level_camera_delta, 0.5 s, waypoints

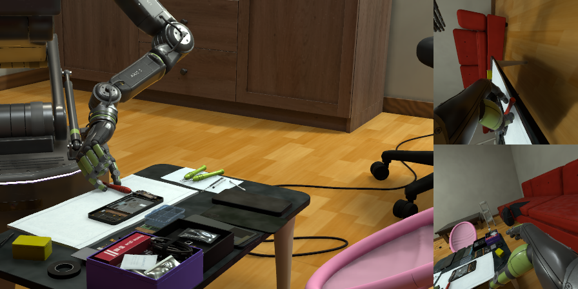R -562 277 1195, 85 50 16, 31 -22 -92, 96, tips 15 -12 123, 21 106 124, 4 106 125, -13 107 122, -28 104 102. L -224 510 1407, 54 71 -45, 64 0 77, 12, tips 15 -28 124, 15 -66 126, 6 -43 74, -10 -40 66, -21 -39 60. Camera 796, 1 28 96, 100 -2 0

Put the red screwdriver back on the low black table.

R500500500 L500500500500500500488t500492500i501511500m500500500r500500501l501500500
